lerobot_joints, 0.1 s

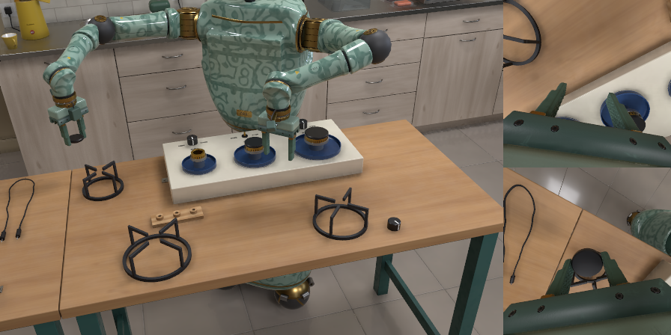R joints 106 47 -114 64 -105 94 -89, 570 -403 154, -1 0 -100, -97 24 1, 48. L joints 115 49 -119 112 121 -86 78, 441 241 151, 0 0 -100, -11 -99 0, 70. Torso joints 356. Base. Camera 1698 717 947, -77 -35 -53, -39 92 -4
{"right_j1.pos": 105.9, "right_j2.pos": 46.5, "right_j3.pos": -113.5, "right_j4.pos": 64.4, "right_j5.pos": -104.6, "right_j6.pos": 94.4, "right_j7.pos": -89.3, "right_grip.pos": 44, "left_j1.pos": 114.7, "left_j2.pos": 49.5, "left_j3.pos": -118.5, "left_j4.pos": 112.3, "left_j5.pos": 121.3, "left_j6.pos": -86.0, "left_j7.pos": 77.6, "left_grip.pos": 63, "t1.pos": 355.7, "forward.pos": 0.0, "left.pos": 0.0, "turn_left.pos": 0.0}

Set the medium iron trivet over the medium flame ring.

{"right_j1.pos": 106.6, "right_j2.pos": 47.0, "right_j3.pos": -113.1, "right_j4.pos": 70.6, "right_j5.pos": -105.8, "right_j6.pos": 93.9, "right_j7.pos": -83.3, "right_grip.pos": 34, "left_j1.pos": 114.6, "left_j2.pos": 53.1, "left_j3.pos": -118.6, "left_j4.pos": 110.8, "left_j5.pos": 121.4, "left_j6.pos": -87.3, "left_j7.pos": 73.3, "left_grip.pos": 63, "t1.pos": 355.7, "forward.pos": 0.0, "left.pos": 0.0, "turn_left.pos": 0.0}
